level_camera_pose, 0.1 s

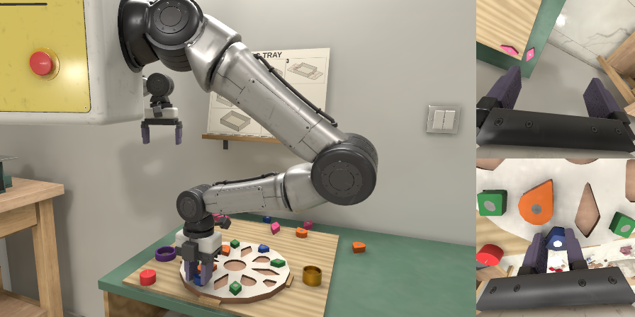R -86 395 671, 0 100 0, 92 0 -39, 29. L -243 124 1010, 0 100 0, -100 0 6, 94. Base. Camera 1290, 0 18 98, 100 -1 0
R479599418500600500592500461029 L439531503500600500400500506094 B500500500

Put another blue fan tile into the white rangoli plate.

R479600418500600500592500461000
